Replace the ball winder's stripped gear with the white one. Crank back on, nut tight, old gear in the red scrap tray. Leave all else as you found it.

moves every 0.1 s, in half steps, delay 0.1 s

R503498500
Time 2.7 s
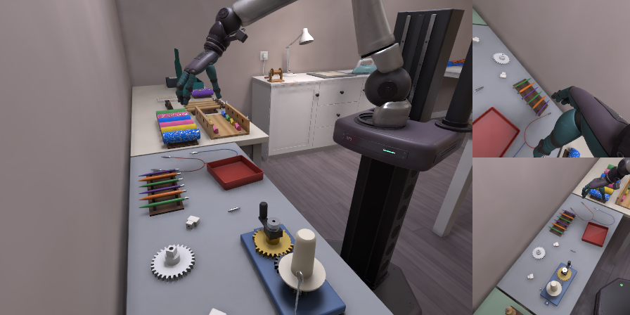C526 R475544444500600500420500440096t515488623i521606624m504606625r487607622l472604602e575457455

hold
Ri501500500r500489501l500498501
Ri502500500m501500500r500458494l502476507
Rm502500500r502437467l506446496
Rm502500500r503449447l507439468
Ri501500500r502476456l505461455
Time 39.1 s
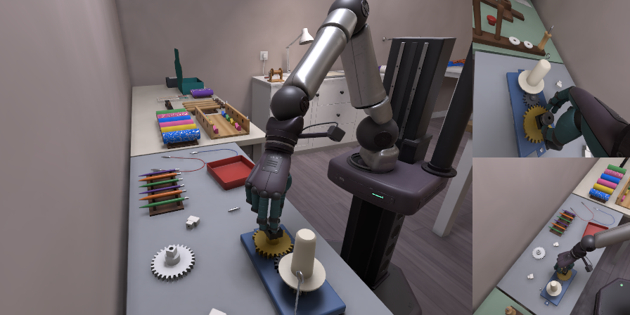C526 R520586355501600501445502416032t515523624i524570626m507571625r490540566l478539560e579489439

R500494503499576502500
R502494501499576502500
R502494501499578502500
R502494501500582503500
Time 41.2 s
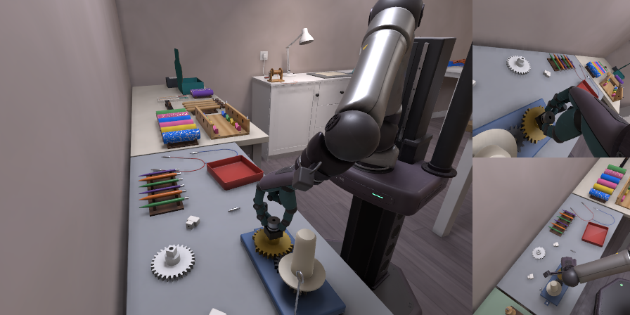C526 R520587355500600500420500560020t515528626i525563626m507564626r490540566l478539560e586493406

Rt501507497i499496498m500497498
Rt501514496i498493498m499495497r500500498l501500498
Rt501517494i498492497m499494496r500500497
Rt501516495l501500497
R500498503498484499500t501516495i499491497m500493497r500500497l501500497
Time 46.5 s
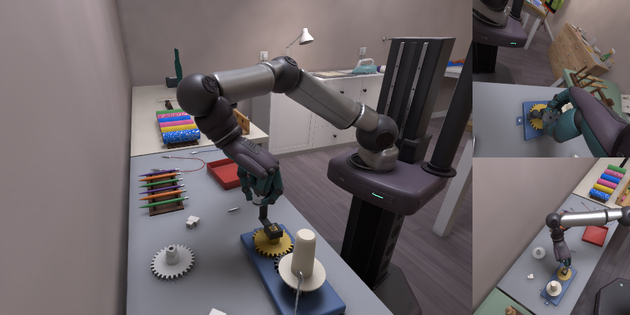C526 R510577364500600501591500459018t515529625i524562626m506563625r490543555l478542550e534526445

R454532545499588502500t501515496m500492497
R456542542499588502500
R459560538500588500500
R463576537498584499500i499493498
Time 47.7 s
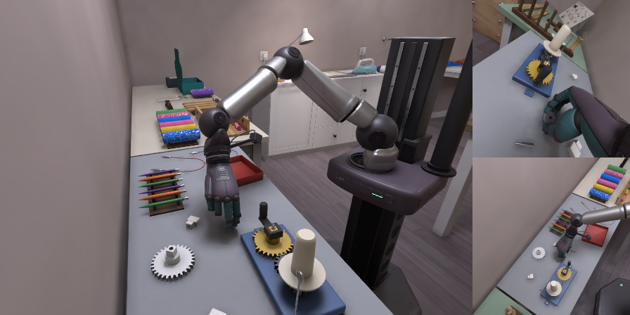C526 R497603375501600500520500402018t514529625i524561626m506563625r490543555l478542550e541523466

R503504500
hold
hold
hold
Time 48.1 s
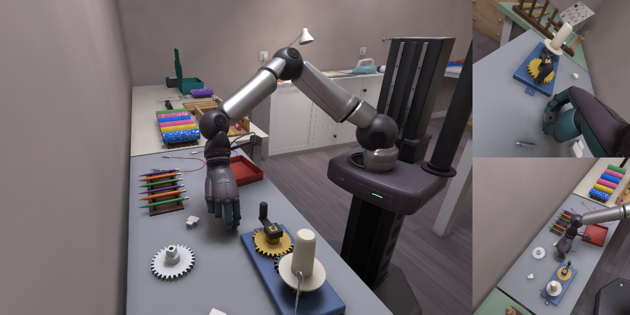C526 R497604375500600500520500402018t514529625i524561626m506563625r490543555l478542550e541523466

hold
R503500500
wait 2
Rt501508498i499496499m500496498
Rt501500500i500500501m500499500
Rt500498500i500502500m500502500
Rt500496500i500504500m500504500
Rt500491500i500512499m500511500r500499502l500499501
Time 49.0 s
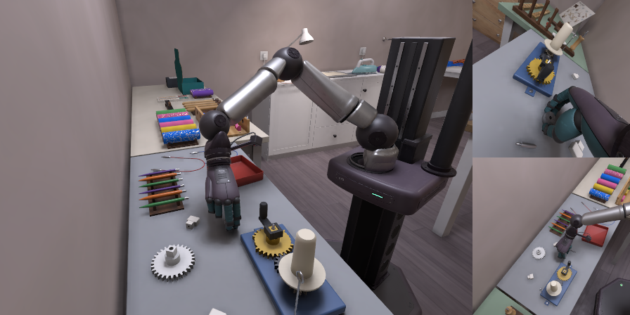C526 R497604375500600500520500402022t515527625i524563626m506565626r490543555l478542550e540523466

Rt500488500i500515499m500513500r500498506l501498505
Rt500492500i499510500m500509500r500499504l500499504
Rt500497500i499504500m500503500r500497504l501498504
Rr500499505l500499504
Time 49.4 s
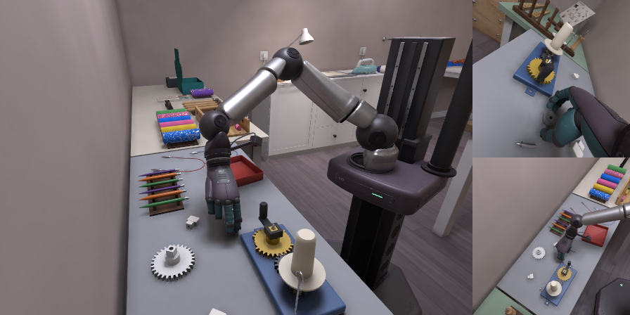C526 R497604375500600500520500402045t514516625i524577626m506577626r490541560l478540554e540523466

Rl501499504
Rl500500503
Rr500500502
R502488501500502500500l500500501
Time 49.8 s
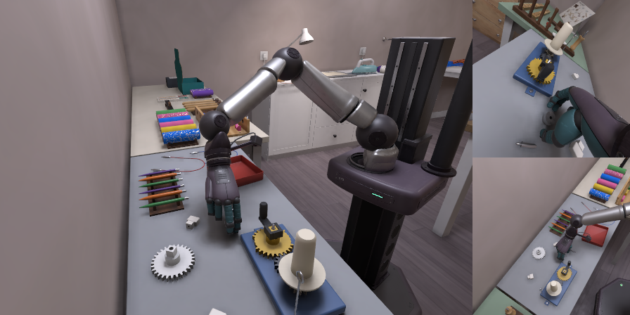C526 R497604375500600500520500402045t514517625i523576626m506576626r490540565l478539559e540523466

R502470501
R505442497500514500500
R512414489502534501500
R523402480500556500500
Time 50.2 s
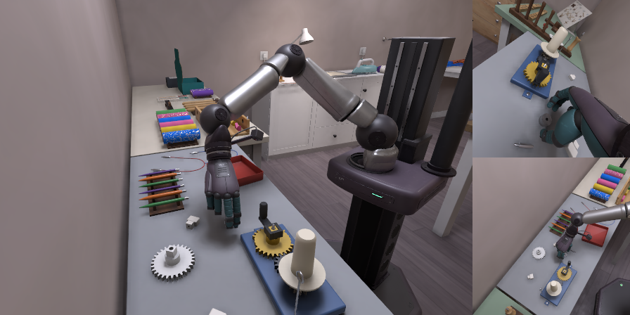C526 R497596375500600500512500401045t514517625i523576626m506576626r490540566l478539559e545517465

R533406473500572500500
R542422467500582500500
R544440464500586500500
R548454460500588500500
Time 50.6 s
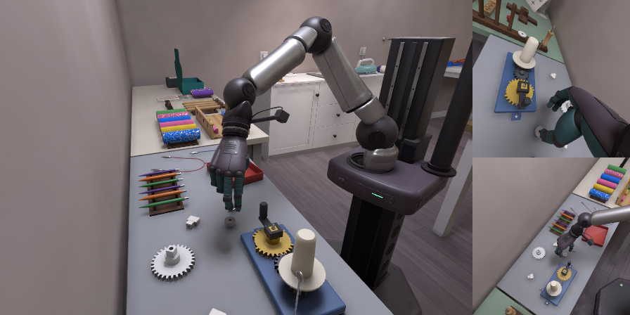C526 R502583370501600501474501403045t514517625i523576626m506576626r490540566l478539559e559503461

R549466458500588500500
R552474455500584500500
R555484455499578502500
R556496453499572502500
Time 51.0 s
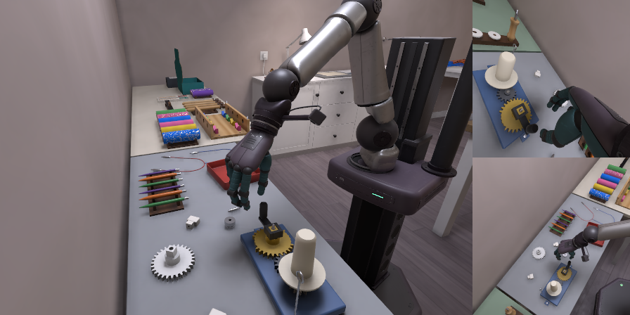C526 R511578363501600501431502428045t514517625i523576626m506576626r490540566l478539559e581488443

R553526456499566502500
R547554461499560502500e500504445
R532566472499544502500
R516560485
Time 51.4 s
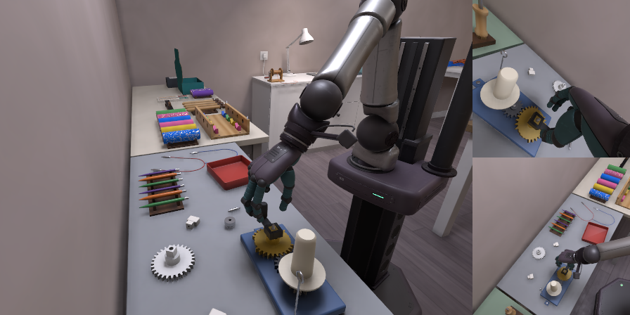C526 R520585355501600500408501461045t514517625i523576626m506576626r490540566l478539559e589487429

R505546497499510502500
R502532501
R500520503
R502512501
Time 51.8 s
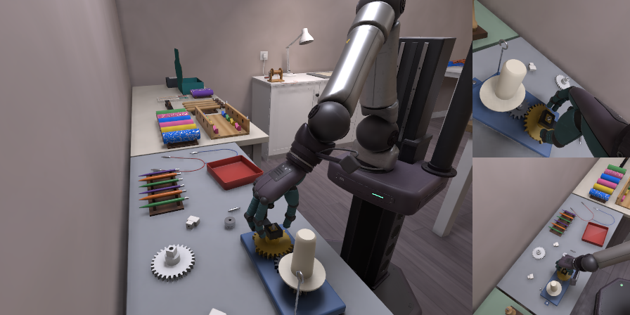C526 R520591354500600500406500465045t514517625i523576626m506576626r490540566l478539559e586488426

hold
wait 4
R500498503
R499498504
hold
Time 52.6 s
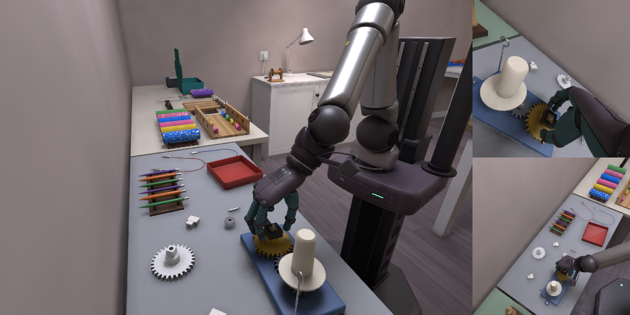C526 R520592354500600500406500465045t514517625i523576626m506576626r490540566l478539559e586488425

hold
hold
Rt501506500i500495500m500495500
Ri500494500
Rt500506500i500494500m500494500
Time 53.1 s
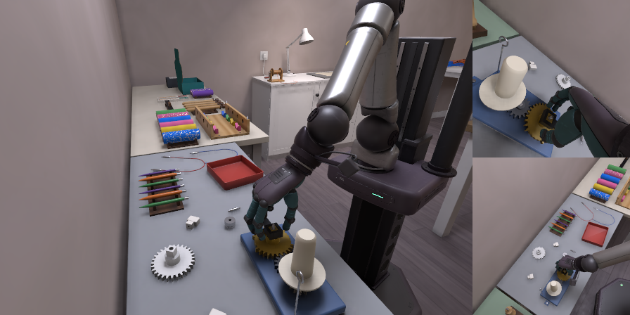C526 R520592354500600500406500465040t515519625i523574626m506574626r490540566l478539559e586488425

Rt500506500i500494500m500494500
Rt500505500i500494500m500494500
Rt500506500i500494500m500494500
Rt500504499i500498499m500498499
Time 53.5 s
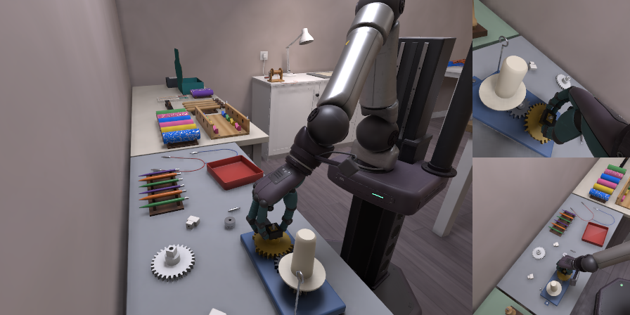C526 R520592354500600500406500465027t515525625i524567626m506568626r490540566l478539559e586488425

Rt501512497i499495499m500495498r500500498l501500499
Rt502520494i499491497m500492496r500500497l501500497
Rt502523493i499489497m500490496
R500496503t502523493i499488497m499489496r500500497l501500497
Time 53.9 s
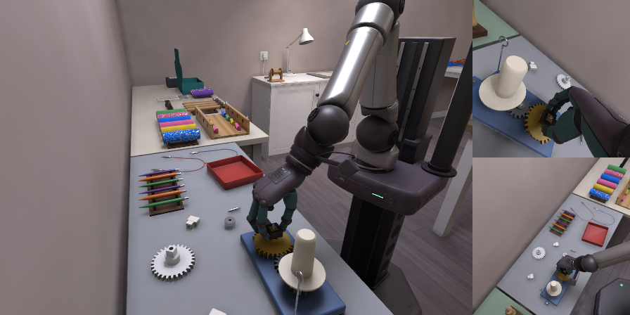C526 R520592354500600500406500465025t515527625i524567626m507567625r490540564l479539558e586488425

R502480501r500500497l501500497
R499462502m499489496
R478448495i498488496r500500497l500500498
R454446486
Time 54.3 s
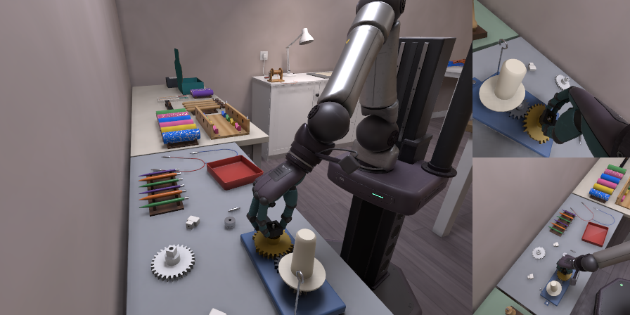C526 R520589354500600500406500466024t515527625i524566626m506566625r491540561l480539554e587487427

R422470475r500501497l500501498
R398502468
R394538467
R400560469i499490497r499501499l500501499
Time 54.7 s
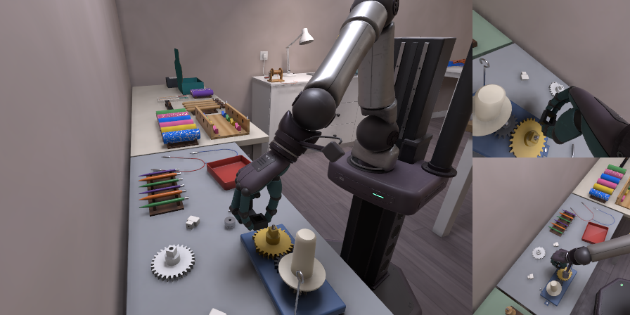C526 R509584350500600500406500465024t515526625i523565625m506566625r491540558l479540552e581489425

R427572477
R454574486
R478562495r500501499l500501499e465528470
R493548499e479520479
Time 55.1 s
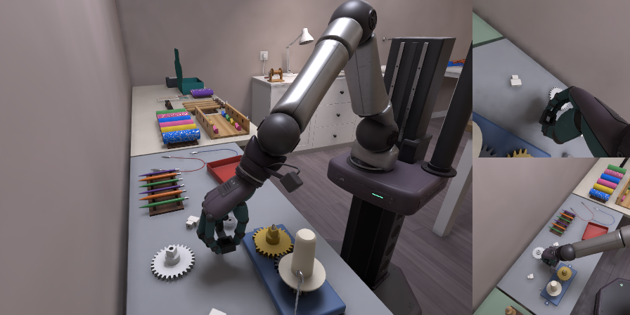C526 R494597346501600500406501465024t515526625i524566625m506566625r490541557l479541552e566498416

R499534502e486514485
R500524503
R502516501
R502510501
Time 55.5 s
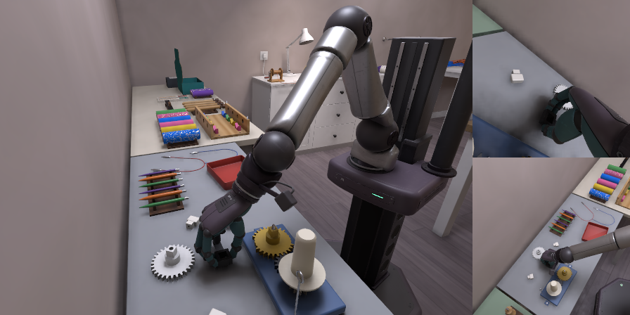C526 R494603346500600500406500465024t515526625i524566625m506566625r490542556l478542551e564500414

hold
hold
hold
Rt501513497i499494499m500495499r500501500
Rt500501500i500499500m500499500r500501500
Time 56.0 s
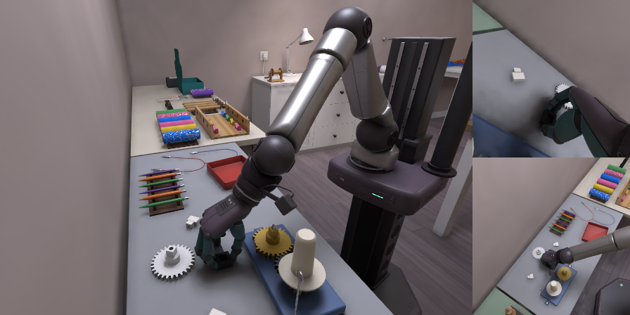C526 R494604345500600500406500465024t515526625i524566625m506566625r490542556l478542551e564500413

Rt500498500i500502500m500502500r500499500
Rt500496500i500504500m500504500r500499500
Rt500493500i500508500m500508500r500499502l500499501
Rl500498504
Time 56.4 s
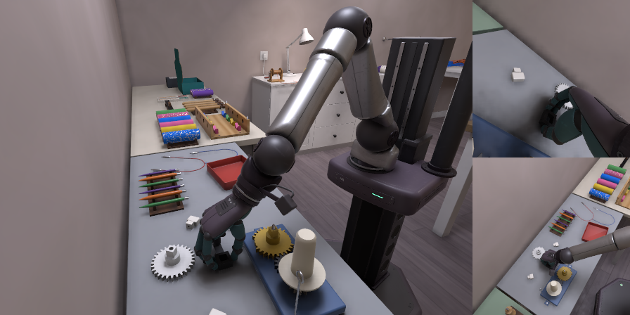C526 R494604345500600500406500465031t515523625i524569626m506569625r490541556l478542551e564500413

Rt500497500r500499506l500499503
Ri500501500r500499504l501499505
hold
Rr500500502l500500503
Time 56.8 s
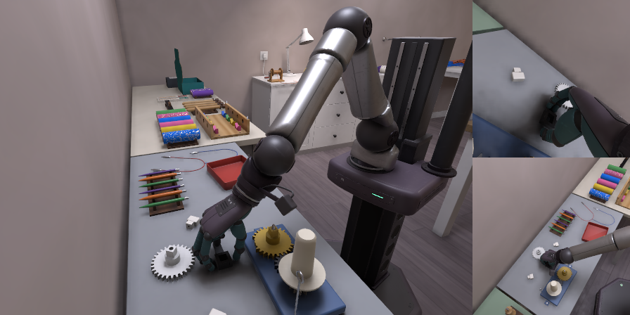C526 R494604345500600500406500465041t515518625i524575626m506575626r490540562l479540556e564500413

Rr500500502l500500502
Rr500500502l500500502
R502490501r500500502
R502474501r500500502
R507452504r500500502l500499501
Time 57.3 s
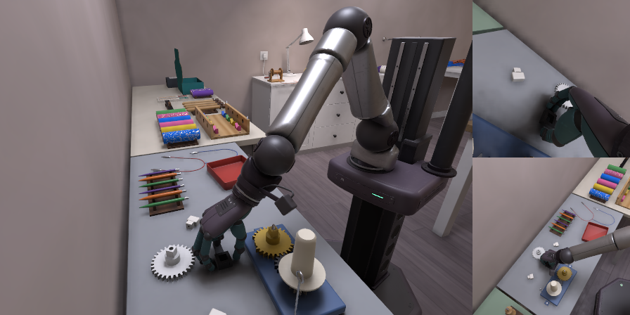C526 R494604345500600500406500465041t515519625i524574626m506575626r490540564l478540559e564500414

R525428511
R548418518
R573420526
R592434532
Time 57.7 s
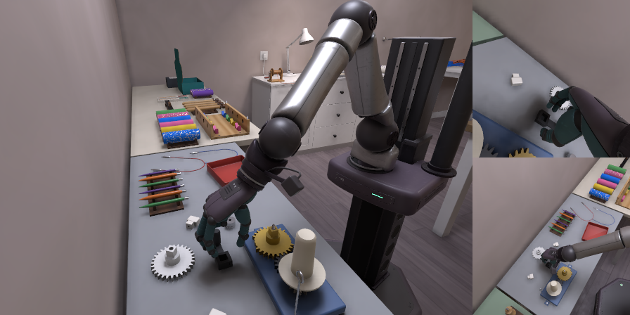C526 R497594347500600500406500465041t515519625i524574626m506575626r490540566l478539560e570496418

R605452538
R601480537
R580518530
R552546519
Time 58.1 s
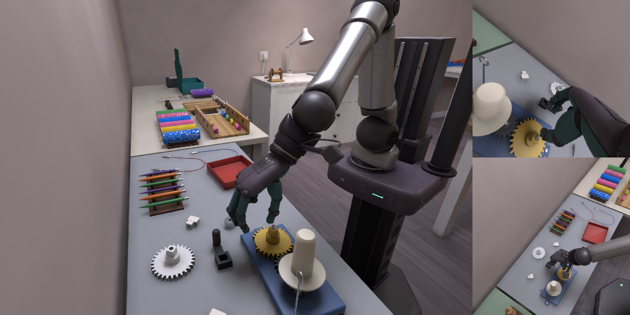C526 R515585353500600500406500465041t515519625i524574626m506575626r490540566l478539560e587487427

R526556512
R510546506
R503534503
R502522501
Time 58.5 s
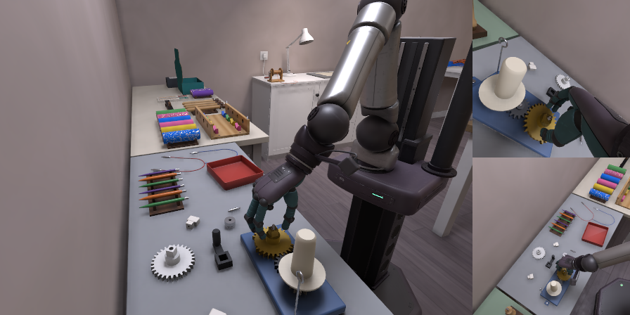C526 R520593355500600500406500465041t515519625i524574626m506575626r490540566l478539560e586488424

R502514501
hold
R500504503
Re492502503
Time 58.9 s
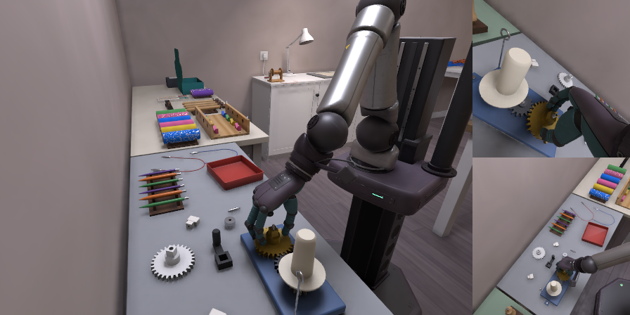C526 R520596354500600500406500465041t515519625i524574626m506575626r490540566l478539560e585488423

hold
R500498503
hold
hold
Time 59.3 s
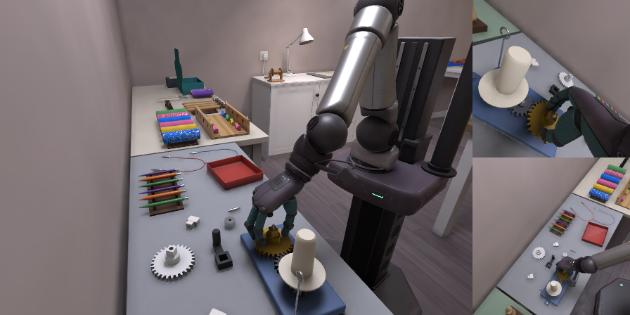C526 R520596355500600500406500465041t515519625i524574626m506575626r490540566l478539560e584489424

Rt500506500i500494500m500495500
Rt500507500m500494500
Ri500494500m500494500
Rt500506500i500494500m500494500
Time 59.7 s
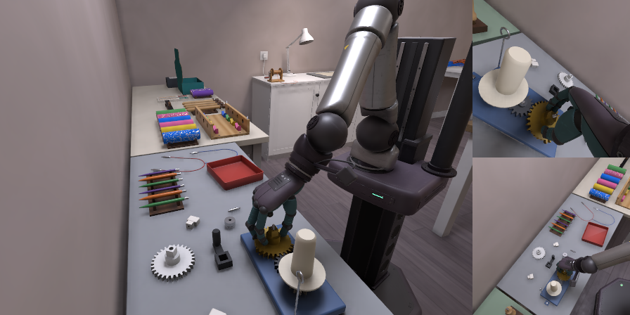C526 R520596355500600500406500465029t515525625i524569626m506569626r490540566l478539560e584489424

Rt500506500i500494500m500494500
Rt500503500i500494500m500494500
Rt500503499i500498499m500499499
Rt501509497i499496498m500497498r500500499l501500499
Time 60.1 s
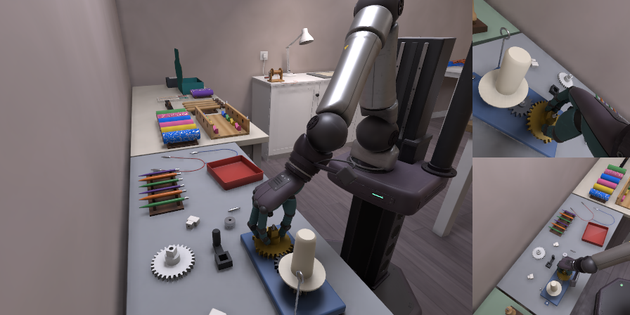C526 R520596355500600500406500465024t515526625i524564626m506565626r490540566l478539560e584489424

Rt502517495i499493498m500495497r500500497l501500497
Rt502520494i499491497m500492497
R502496501i499490497r500500497l501500497
R502478501r500500497l501501497
